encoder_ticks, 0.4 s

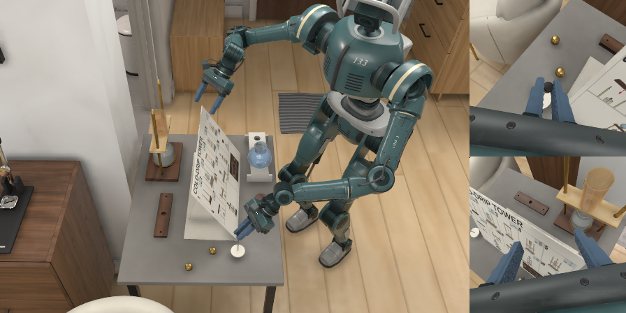R joints 52 52 -40 117 -132 87 41, 533 -250 328, 64 5 -77, 9 -100 0, 76. L joints 54 26 -65 67 -145 43 32, 681 151 123, 69 -17 -71, -25 -97 0, 12. Torso joints 420. Base. Camera 1233 812 1450, -42 -53 -74, -80 61 2
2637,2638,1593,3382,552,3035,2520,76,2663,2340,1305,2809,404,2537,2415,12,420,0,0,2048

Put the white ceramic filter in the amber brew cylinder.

2636,2638,1593,3382,551,3034,2520,76,2716,2417,1325,2946,420,2670,2479,0,421,0,0,2048
